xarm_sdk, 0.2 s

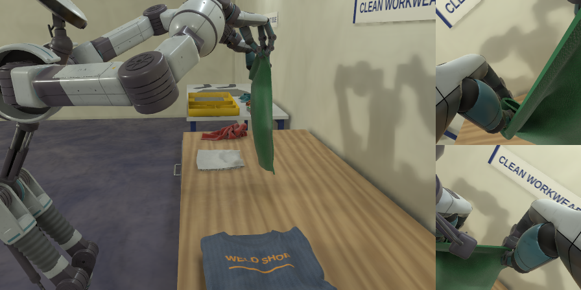R 814 -43 1350, 40 15 -91, 85 30 42, 0, tips 22 48 154, 31 64 155, 6 63 154. L 844 116 1242, 25 7 -97, -94 -24 -26, 3, tips 19 -42 153, 29 -66 155, 6 -66 155. Base. Camera 542 -1377 1417, 8 95 -29, 100 -8 0
right.set_servo_cartesian([814.3, -42.6, 1349.9, 155.0, -0.4, 109.6])
right.set_gripper_position(0)
right.move_thumb(21.5, 48.2, 153.8)
right.move_index(30.9, 64.4, 155.5)
right.move_middle(5.7, 62.6, 153.5)
left.set_servo_cartesian([844.2, 115.6, 1242.0, -165.2, 0.5, -75.7])
left.set_gripper_position(22)
left.move_thumb(19.4, -42.4, 153.4)
left.move_index(29.4, -65.8, 154.8)
left.move_middle(5.6, -65.8, 155.3)
base.move(0.0, 0.0, 0.0)

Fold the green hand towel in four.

right.set_servo_cartesian([814.4, -42.4, 1350.3, 155.0, -0.4, 109.7])
right.move_thumb(24.5, 77.3, 141.6)
right.move_index(28.5, 43.2, 146.1)
right.move_middle(6.5, 55.6, 149.8)
left.set_servo_cartesian([844.5, 116.8, 1241.3, -165.1, 0.5, -75.8])
left.set_gripper_position(0)
left.move_thumb(23.9, -65.4, 145.4)
left.move_index(29.1, -52.1, 148.9)
left.move_middle(6.1, -59.8, 151.3)
base.move(0.0, 0.2, 0.0)
